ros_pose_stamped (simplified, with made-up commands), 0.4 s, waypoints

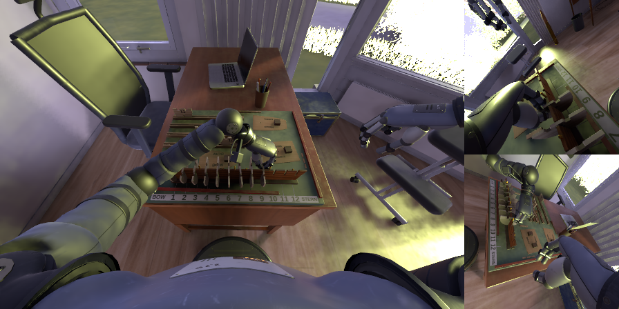R 383 -368 251, 0 1 -100, 65 76 0, 20, tips 15 29 125, 24 64 125, 6 64 125, -10 40 66, -21 39 60. L 420 -108 88, -4 -6 -100, 1 100 -6, 0, tips 15 -39 124, 24 -54 125, 6 -54 125, -10 -43 56, -22 -42 51. Base. Head 0 54. Camera 133 0 567, 58 0 -82, 0 -100 0
right_pose: {position: {x: 0.3832, y: -0.3685, z: 0.2509}, orientation: {x: -0.349, y: -0.937, z: -0.002, w: 0.001}}
right_gripper: {position: 0.0201}
right_thumb: {thumb_x: 0.0149, thumb_y: 0.0291, thumb_z: 0.1245}
right_index: {index_x: 0.0238, index_y: 0.0643, index_z: 0.1254}
right_middle: {middle_x: 0.0061, middle_y: 0.0640, middle_z: 0.1255}
right_ring: {ring_x: -0.0100, ring_y: 0.0399, ring_z: 0.0660}
right_little: {little_x: -0.0211, little_y: 0.0391, little_z: 0.0597}
left_pose: {position: {x: 0.4202, y: -0.1082, z: 0.0882}, orientation: {x: -0.007, y: -0.999, z: 0.031, w: 0.021}}
left_gripper: {position: 0.0002}
left_thumb: {thumb_x: 0.0147, thumb_y: -0.0391, thumb_z: 0.1244}
left_index: {index_x: 0.0241, index_y: -0.0543, index_z: 0.1254}
left_middle: {middle_x: 0.0063, middle_y: -0.0544, middle_z: 0.1252}
left_ring: {ring_x: -0.0100, ring_y: -0.0429, ring_z: 0.0561}
left_little: {little_x: -0.0220, little_y: -0.0420, little_z: 0.0507}
base: {forward: 0.0000, left: 0.0000, turn_left: 0.000}
head: {pan: 0.001, tilt: 0.950}

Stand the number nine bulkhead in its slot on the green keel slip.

right_pose: {position: {x: 0.3832, y: -0.3687, z: 0.2509}, orientation: {x: -0.349, y: -0.937, z: -0.002, w: 0.001}}
right_gripper: {position: 0.0198}
right_thumb: {thumb_x: 0.0150, thumb_y: 0.0291, thumb_z: 0.1245}
right_index: {index_x: 0.0235, index_y: 0.0646, index_z: 0.1251}
right_middle: {middle_x: 0.0060, middle_y: 0.0642, middle_z: 0.1256}
right_ring: {ring_x: -0.0100, ring_y: 0.0399, ring_z: 0.0659}
right_little: {little_x: -0.0207, little_y: 0.0391, little_z: 0.0598}
left_pose: {position: {x: 0.4200, y: -0.1074, z: 0.0875}, orientation: {x: -0.007, y: -0.999, z: 0.031, w: 0.021}}
left_gripper: {position: 0.0038}
left_thumb: {thumb_x: 0.0149, thumb_y: -0.0372, thumb_z: 0.1246}
left_index: {index_x: 0.0239, index_y: -0.0575, index_z: 0.1256}
left_middle: {middle_x: 0.0065, middle_y: -0.0572, middle_z: 0.1253}
left_ring: {ring_x: -0.0101, ring_y: -0.0428, ring_z: 0.0560}
left_little: {little_x: -0.0215, little_y: -0.0416, little_z: 0.0510}
